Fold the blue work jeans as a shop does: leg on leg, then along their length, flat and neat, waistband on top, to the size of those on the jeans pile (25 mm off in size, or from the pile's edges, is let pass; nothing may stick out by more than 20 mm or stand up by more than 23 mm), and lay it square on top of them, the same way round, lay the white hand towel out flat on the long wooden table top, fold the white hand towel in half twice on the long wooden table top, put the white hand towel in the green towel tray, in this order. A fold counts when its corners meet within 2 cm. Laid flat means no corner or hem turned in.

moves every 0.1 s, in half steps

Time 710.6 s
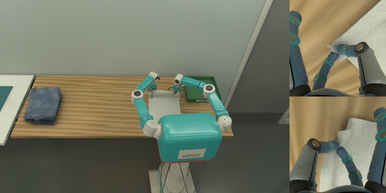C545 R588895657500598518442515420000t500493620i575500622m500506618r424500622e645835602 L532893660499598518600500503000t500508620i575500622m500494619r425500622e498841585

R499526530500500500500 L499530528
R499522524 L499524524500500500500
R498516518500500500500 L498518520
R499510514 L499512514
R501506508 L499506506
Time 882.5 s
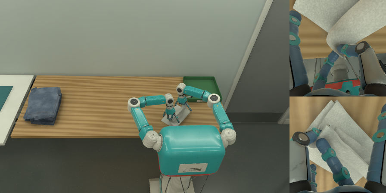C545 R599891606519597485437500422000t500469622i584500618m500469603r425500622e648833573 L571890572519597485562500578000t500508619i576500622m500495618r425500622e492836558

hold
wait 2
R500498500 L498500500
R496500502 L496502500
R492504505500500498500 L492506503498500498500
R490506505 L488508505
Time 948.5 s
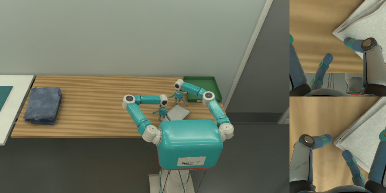C545 R592897629508599493437500422030t500478623i595500610m500521623r405500610e642839585 L554899579505599489563505578030t500523624i596500608m500479623r405500610e482836566

R500468496 L500466500
R500474496 L500474498t500499500e502482498
R500480498 L500482498e502482498
R500484498 L502486498e498490498
hold
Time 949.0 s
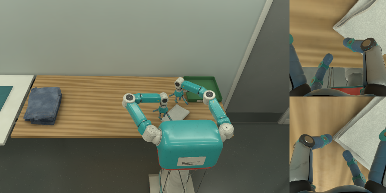C545 R592891629508599493437500422031t500478623i595500610m500522623r405500610e642836584 L554893579505599489563505578029t500521623i596500608m500479623r405500610e482832565

hold
hold
hold
R501496494502494500500t500496500m500504500 L504496498502496500500t500504500m500496500
R505496489502490502500t500495500m500505500 L510496495502490500500t500505500m500495500
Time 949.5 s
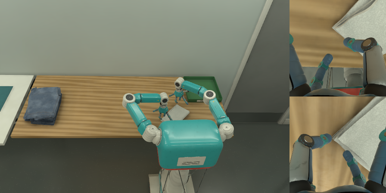C545 R592892629508599494438500421032t500477623i595500610m500523623r405500610e643835585 L554894579505599490562505578031t500522623i596500608m500478623r405500610e482832565

R510498483502484502500 L515496494504482502500
R514498476504476504500 L521498494506476501500
R515498472505468506500 L527496491506470501500
R517496468505464506500 L529496489508464501500
R519498468505462506500 L531496487508462501500
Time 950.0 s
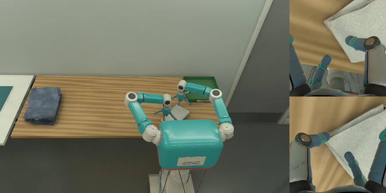C545 R596891622505600500462502407040t500473623i595500609m500527623r405500610e655833586 L561893577506600497538500593039t500526623i596500608m500474623r405500610e486830568

R519498470507462505500 L529498487508462501500
R517498470507462505500 L529498489508462501500
R517498470505462506500 L527496489508462499500
R517498472505462506500 L527496489508462499500
R515496474507464505500 L527496489508462501500
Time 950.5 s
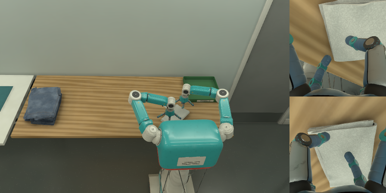C545 R600892615499600507494507400040t500473623i595500609m500527623r405500610e668832586 L567893575505600505507494600039t500526623i596500608m500474623r405500610e494828571

R516498476507464505500 L525498489508462501500
R516498476505462506500 L523498488508462501500e533482509
R516498478505462506500 L521498488508462501500e535484508
R516498480505462506500 L521496490508462501500
R514496480507462505500 L521496490508462501500
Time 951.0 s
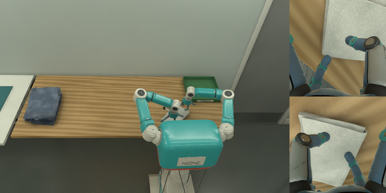C545 R604892610491599511528513405040t500473623i595500609m500527623r405500610e678832584 L573893572500599514472487595039t500526623i596500608m500474623r405500610e503825573

R514498480507462505500 L519498488508460501500
R514498482507462505500 L517498488508462501500
R512500485505464506500 L515498490508464501500
R513500487504468504500 L515498490506468499500
R513502487504476504500 L515502490506474499500
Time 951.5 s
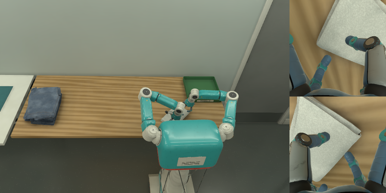C545 R607892606482598512559521422040t500473623i595500609m500527623r405500610e686833582 L578893570493598520440480578039t500526623i596500608m500474623r405500610e513823575

R511510489502486502500 L513510491
R509520489 L511518489
R507522493 L507522491500500500500
R507518493 L505520493
R505514493 L504514496
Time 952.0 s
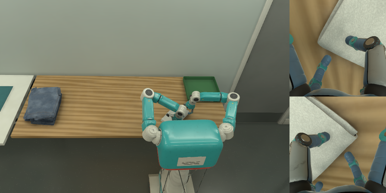C545 R609897604481597512562521424040t500473623i595500609m500527623r405500610e690836581 L580899568492598520437479575039t500526623i596500608m500474623r405500610e518826576

R504508496 L504508496
hold
R500498500
L500498498
R500498498
Rt500497500m500503500 Lt500503500m500497500
hold
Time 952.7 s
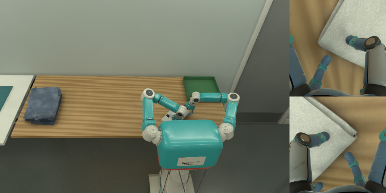C545 R610899604481597512562521424042t500473623i595500609m500527623r405500610e690837581 L581900568492598520438479575040t500527623i596500608m500473623r405500610e518827576

R502498498 L502500498m500497500
R502502496498500498500 L502502498498500498500
R501504494 L502504496
R501506494498502498500 L502506498498500498500
R502506496498502498500 L502510498498500498500
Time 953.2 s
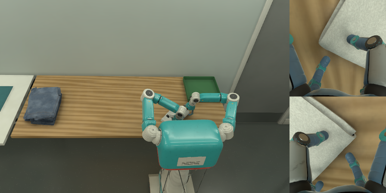C545 R610900603482598511561519424046t500470623i595500609m500530623r405500610e690838581 L581901568493598519437481576045t500529623i596500608m500470623r405500610e518828576

R502508498 L502510498
R500510498 L500510498
R500510496 L500510498
R500510498 L500508498
R500508498 L500506498
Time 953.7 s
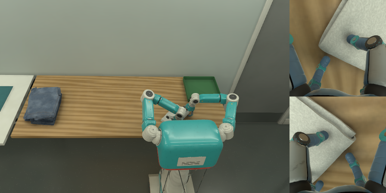C545 R610903603483598510561518423046t500470623i595500609m500530623r405500610e689839582 L581905567494598518437482576045t500529623i596500608m500470623r405500610e518831577

R500506498 L502506498
R500504498 L502504498
L500502500
hold
Lt500501500
L500498498
hold
Rt500502500i501500499m500497500r499500499 Lt500498500m500502500r499500499
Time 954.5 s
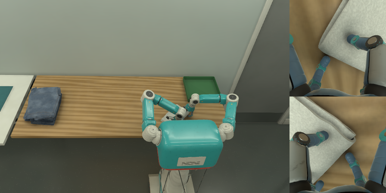C545 R610904603483598510561519423046t500470623i595500609m500530623r405500610e689840582 L581906567494598519437482576046t500530623i596500608m500470623r405500610e519832577

R498498500t500504499m500494499 L498498500t500496499i499500501m500506499
R498498502t500504500m500497500 L496498502t500497500i500500499m500503500
R496498502t500503499m500497499 L496498502t500497499i499500500m500503499
R496498502t500507498i499500501m500491497r501500500 L496496502t500493498i497500502m500510497r501500500
R496498502t500501500i501500499m500500501r498500498 L496496502t500488495i497500503m500517493r503500503
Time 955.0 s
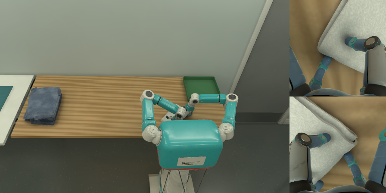C545 R609904604483598510561519423036t500475622i595500610m500524622r406500611e689840582 L581906568494598519437482576035t500525622i595500609m500476622r406500611e518832577

R498498502t500504499i501500499m500495499r498500499 L496498502t500487495i496500503m500517493r505500504
R498498502t500509497i498500501m500489496r500500499 L498498502t500490497i495500504m500512495r505500504
R496496504t500513495i496500504m500482492r504500503 L498496502t500493498i495500504m500508497r505500504
R496496502i494500504r505500504 L496496502t500495499i494500504r505500503
R496498502t500508497i495500503m500490496r505500504 L496498502t500495499i494500504m500507498
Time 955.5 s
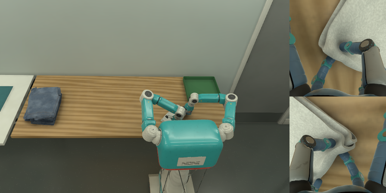C545 R608904605483598510561518423011t500486619i588500615m500510617r410500614e688840582 L580905569494598518437482576010t500513619i587500615m500490617r414500617e516831577

R496498502i495500504r506500504 L496498502t500494498i494500504m500508497
R496496504t500505499i494500504m500492497r506500504 L496498502t500493498i494500503m500509497r505500503
R496496504t500506498r506500504 L496498502t500493497i494500503m500510496r506500503
Rt500507498m500491496r506500503 L496498502t500493497i494500503r506500503
R498498500t500507497i497500501m500490495r505500503 Lt500492497m500511495r505500503
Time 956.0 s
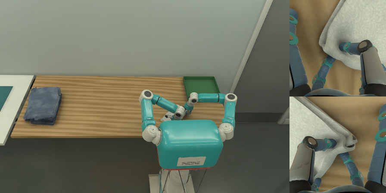C545 R608904606483598510561518423009t500488620i582500619m500510619r419500619e687840583 L579905570494598519437482576008t500512620i579500620m500490619r419500619e515831577

Rt500507497i498500501r504500502 Li497500502m500511494r505500503
R500498500t500507497i497500501m500489495r504500502 Lt500492496i497500502
Ri496500502 Lt500491495i498500501m500512493r503500501
Rt500508496r503500501
Ri497500501m500488494r503500501 Lr502500501
Lr504500502
hold
Lr503500501
Rt500509496m500488493 Lr503500501
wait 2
R500496500m500487493 L498496500
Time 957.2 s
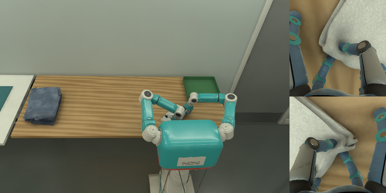C545 R608904606483598510561519423008t500489621i575500622m500510620r424500621e686840583 L579905570494598519437482576007t500511620i575500622m500490620r422500621e515831577

R498492500t500509495 L498492500
R498486502 L498486500t500492496e496488498
R496482502 L496480500e498482496
R494476503500500498500 L496476502
R492472503 L494472503
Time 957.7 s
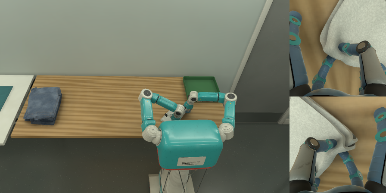C545 R607901606483598510561518423007t500489621i575500622m500510620r424500622e685839583 L578902571494598518437482576007t500511621i575500622m500490620r424500621e514828576

R492468505 L492468505
R492468505 L490470503
R490470505 L490470505500502502500t500492495
R489468507502502500500 L487468507500504502500
R487466507502504502500 L483466508
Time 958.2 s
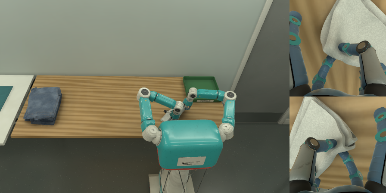C545 R604892609484598510561518423007t500489621i575500622m500509620r424500622e683835583 L575893573493598519439481577007t500511620i575500622m500490620r424500621e510823574

R485466508502504502500 L479466508500502500500
R483466508 L479466508502504502500t500492496
R483466510502504500500 L479466510502504502500
R485464510 L479464512
R487464509500504502500 L479464512500504500500m500513493
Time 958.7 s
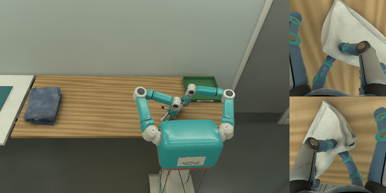C545 R600884611483598512558520421007t500489621i575500622m500509620r424500622e679831584 L570885576493598520440480578007t500511621i575500622m500490620r424500621e503819571

R489468509500504502500 L483466512
R491468509502504500500 L487468513502504502500t500491495
R495468509502506500500 L492468515502506502500
R499468508502508502500 L495468515502506502500
R503468508502510502500 L500470516502508502500
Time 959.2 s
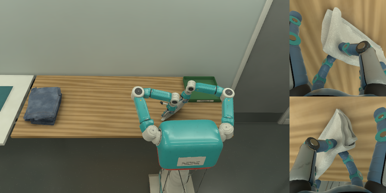C545 R598876614483598513554521418007t500489621i575500622m500509620r424500622e676827584 L567877581494598521444479580006t500511621i575500622m500491620r424500621e499815569

R507468505504510502500 L500470516502512502500
R509468505504512502500e505476493 L500468516502512502500
R513468505504512502500 L500468518504512502500
R515470507502512502500 L502470520504512502500
R517470504502512502500 L502470522502512502500
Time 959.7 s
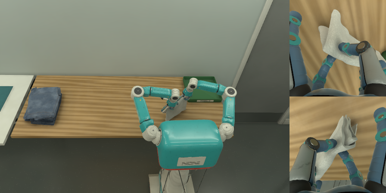C545 R601868616483597518544524413007t500489621i575500622m500509620r424500622e678822582 L567869587495597525455476586006t500511621i575500622m500491620r424500621e498812567

R517470506502514500500m500487493 L502470522502512502500
R519472506502514500500 L502472522504512502500
R519476506504512502500 L502476524504514502500
R521476508504512502500t500510495 L503478526502514502500
R521478510504514502500 L505478528502512502500
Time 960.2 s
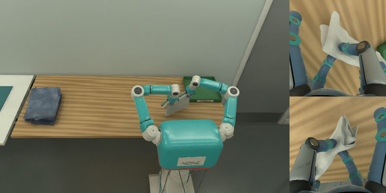C545 R606862618485596523533527409007t500489621i575500622m500509620r424500622e682819580 L568863594497596527466473590006t500511621i575500622m500491620r424500621e499811567

R521480510504516502500m500487492 L505480528504514502500
R523484512504516502500 L507482531506514501500
R524486514506516501500t500510494 L512484535506516501500
R526486515506516501500 L514486537506516501500
R526488515506514499500 L514488535506514501500
